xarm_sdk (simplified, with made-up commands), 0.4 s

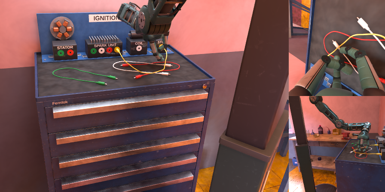R 370 -373 1006, -32 -28 -91, 69 59 -42, 27, tips 0 30 107, 15 9 152, -15 9 153. Base. Camera -199 643 1418, 48 -74 -47, -83 -56 5
arm.set_servo_cartesian([370.4, -372.9, 1006.2, -155.1, 0.2, 130.5])
arm.set_gripper_position(156)
arm.move_thumb(0.0, 30.0, 106.7)
arm.move_index(15.3, 8.8, 152.5)
arm.move_middle(-15.4, 8.9, 152.6)
base.move(0.0, 0.0, 0.0)

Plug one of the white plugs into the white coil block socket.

arm.set_servo_cartesian([370.3, -374.3, 1002.1, -155.1, 0.3, 130.5])
arm.set_gripper_position(153)
arm.move_index(15.2, 8.9, 152.5)
arm.move_middle(-15.1, 8.9, 152.7)
